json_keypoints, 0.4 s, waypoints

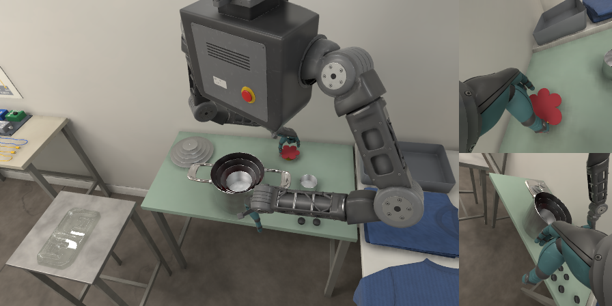R -141 -95 214, -7 -15 -99, 46 87 -17, 79, tips 15 0 124, 21 93 125, 4 94 126, -12 94 122. L 361 108 62, -4 -8 -100, -87 50 -1, 57, tips 15 2 124, 15 -96 126, 6 -44 74, -10 -40 66. Base. Camera -562 -513 1171, 45 54 -71, 68 -72 -11
{"right": {"points": [-132.7, -76.5, 332.6, -164.3, -137.8, 222.6, -118.6, -51.7, 206.0], "thumb": [15.0, -0.2, 124.3], "index": [20.6, 93.3, 125.5], "middle": [4.4, 94.0, 125.6], "ring": [-12.5, 94.3, 122.0]}, "left": {"points": [365.3, 117.1, 181.1, 327.3, 127.2, 61.3, 394.3, 88.7, 61.7], "thumb": [15.0, 2.2, 124.2], "index": [15.1, -96.3, 125.8], "middle": [6.1, -43.8, 74.4], "ring": [-9.8, -40.2, 66.0]}, "base": [0.0, 0.0, 0.000]}

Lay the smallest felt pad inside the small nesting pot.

{"right": {"points": [-132.8, -76.5, 332.6, -164.3, -137.6, 222.6, -118.8, -51.7, 206.0], "index": [20.6, 93.1, 125.4], "middle": [4.3, 94.2, 125.6], "ring": [-12.4, 94.5, 122.0]}, "left": {"points": [363.5, 115.4, 164.5, 325.5, 125.5, 44.6, 393.0, 87.3, 45.1], "thumb": [15.1, 2.6, 124.7], "index": [15.2, -96.3, 125.8], "middle": [6.1, -43.3, 74.1], "ring": [-9.8, -40.2, 66.2]}}
